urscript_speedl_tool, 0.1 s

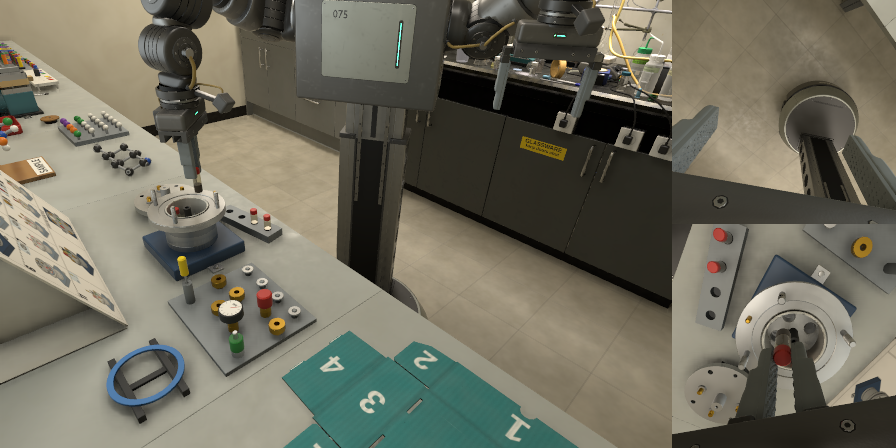R -257 338 713, 1 100 1, -5 1 -100, 14. L 331 194 681, 0 100 0, -97 0 26, 110. Base. Camera 517, 1 53 85, 100 -3 0

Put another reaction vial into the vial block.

speedl(in_tool([-0.006, 0.011, 0.062, 0.00, 0.00, 0.00]), a=5) # right
rq_move(229) # right
speedl(in_tool([0.000, 0.000, 0.000, 0.00, 0.00, 0.00]), a=5) # left
rq_move(0) # left
set_base([0.000, 0.000, 0.00])
